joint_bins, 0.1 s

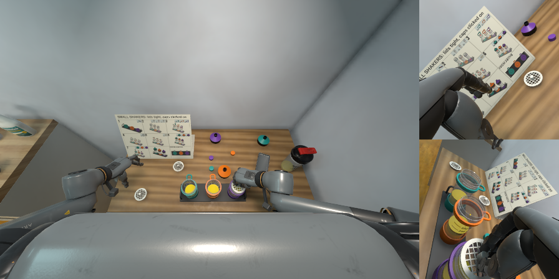R joints 1 74 -68 131 7 -23 24, 290 -138 982, 3 2 -100, 50 87 3, 3, tips 17 31 124, 24 55 125, 6 46 122, -14 43 56. L joints -48 84 -14 126 -4 -17 67, 327 352 1024, 0 1 -100, -96 27 1, 94, tips 17 10 123, 28 -99 126, 6 -103 124, -13 -40 67. Torso joints 910. Base. Head 0 58. Camera 119 0 1650, 53 0 -85, 0 -100 0

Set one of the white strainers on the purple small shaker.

128 127 128 127 128 128 128 0 128 128 128 128 128 128 128 128 128 128 128 128 128 128 128 128 128 128 128 251 128 128 128 128 128 128 128 128 128 128 128 128 128 128 128 128 128 128
